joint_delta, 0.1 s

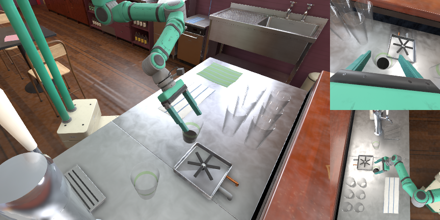R joints 24 97 104 92 130 70 89, 469 -691 119, 55 -44 -71, -63 -78 0, 104. Camera 312 -1194 641, 6 74 -67, 100 -7 2

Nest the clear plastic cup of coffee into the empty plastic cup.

R499501500502500500500497
